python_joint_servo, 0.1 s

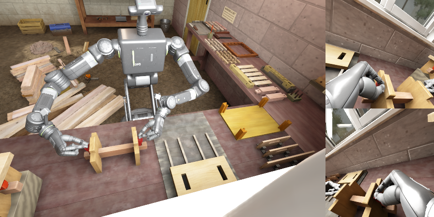R joints 53 60 -40 69 128 -55 4, 583 -349 152, 1 88 -47, 100 -1 1, 0, tips 17 39 125, 18 50 125, 6 43 73, -10 40 66, -22 39 59. L joints 64 21 -66 95 27 -42 109, 582 -99 151, 14 -87 -47, -99 -16 0, 0, tips 15 -37 123, 18 -48 125, 6 -43 68, -10 -41 61, -21 -40 55. Torso joints 245. Base. Camera 983 -146 792, -64 22 -73, 24 97 8
right.servo_j([0.921, 1.052, -0.692, 1.201, 2.226, -0.960, 0.063])
right.gripper.move(0.000)
right.move_thumb(0.017, 0.039, 0.125)
right.move_index(0.018, 0.050, 0.125)
right.move_middle(0.006, 0.043, 0.073)
right.move_ring(-0.010, 0.040, 0.066)
right.move_little(-0.022, 0.039, 0.059)
left.servo_j([1.118, 0.367, -1.150, 1.661, 0.474, -0.736, 1.902])
left.gripper.move(0.000)
left.move_thumb(0.015, -0.037, 0.123)
left.move_index(0.018, -0.048, 0.125)
left.move_middle(0.006, -0.043, 0.068)
left.move_ring(-0.010, -0.041, 0.061)
left.move_little(-0.021, -0.040, 0.055)
torso.move(0.245)
base.move(0.000, 0.000, 0.000)

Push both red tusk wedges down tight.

right.servo_j([0.903, 1.047, -0.692, 1.207, 2.225, -0.948, 0.054])
right.move_thumb(0.015, 0.047, 0.122)
right.move_index(0.019, 0.047, 0.123)
right.move_ring(-0.010, 0.040, 0.064)
right.move_little(-0.021, 0.039, 0.058)
left.servo_j([1.102, 0.358, -1.152, 1.651, 0.457, -0.729, 1.904])
left.move_thumb(0.015, -0.044, 0.121)
left.move_index(0.019, -0.046, 0.123)
